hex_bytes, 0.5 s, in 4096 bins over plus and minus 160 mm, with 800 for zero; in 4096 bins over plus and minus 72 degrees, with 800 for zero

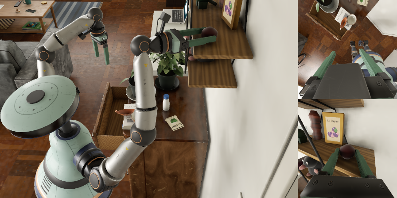R 178 469 837, 94 5 35, 35 1 -94, 51. L -253 786 1194, 0 100 0, 66 0 -75, 80. Camera 2139, -2 67 75, 100 3 0

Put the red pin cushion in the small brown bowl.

8387F57A28008008006A1800800800800800800000
